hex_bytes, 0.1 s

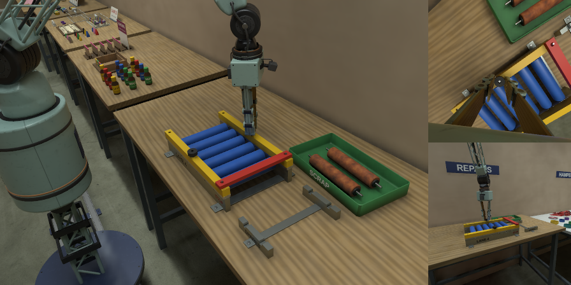R 64 604 1039, 0 100 0, -25 0 -97, 30. Base. Camera 715, -5 54 84, 100 10 0

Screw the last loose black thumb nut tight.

8008008008008029E8FFF800800800
